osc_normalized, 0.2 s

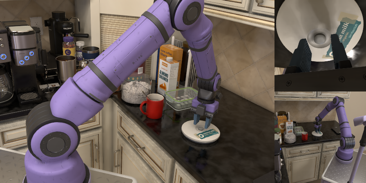R 715 -460 56, 0 0 -100, -35 -94 0, 38. Camera -297 -426 641, 88 22 -42, 26 -97 4

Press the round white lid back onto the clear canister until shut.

[-0.002, 0.004, -0.028, 0.000, 0.000, 0.000, 0.20]
